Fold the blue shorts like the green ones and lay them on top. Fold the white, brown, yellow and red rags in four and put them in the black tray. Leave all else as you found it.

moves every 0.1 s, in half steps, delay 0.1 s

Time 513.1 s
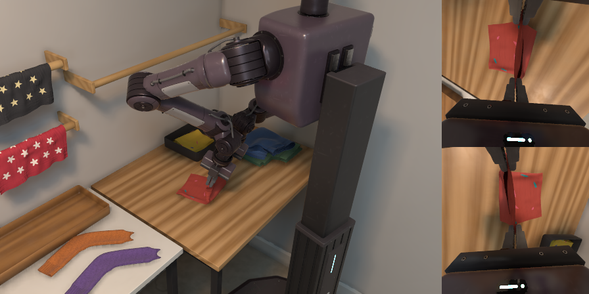C532 R508730576468594509413467537004e607657598 L496730548473594521587533463003e450622514

R537542484501500497500 L539540483499500498500
R539542483501500497500 L540540485501500497500
R541540482499500498500 L540540485501500497500
R539536483499500498500 L537536484499500498500
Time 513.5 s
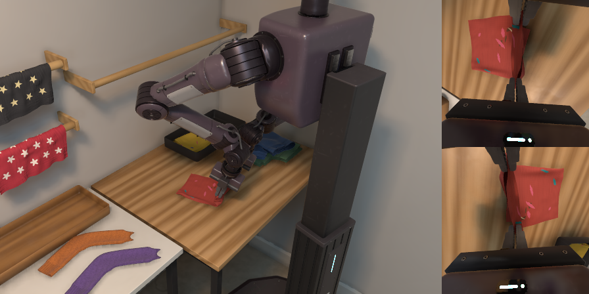C532 R516739572469595509413468537004e610656599 L504740545474594520587532463003e456630517

R536532485 L534530483
R529524487 L529524487
R523516491 L523516491e517512513
R513510494 L513510494
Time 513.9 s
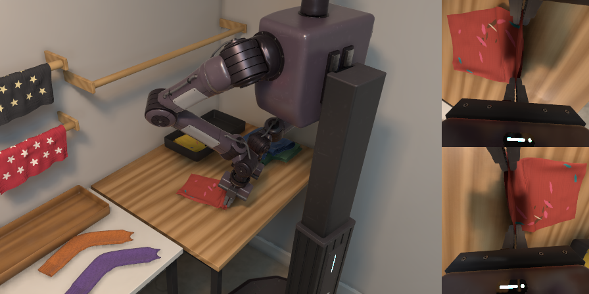C532 R524747569470595509412469537004e613655600 L512747542475595520588531463003e461636519

R505504497
L501500497
hold
hold
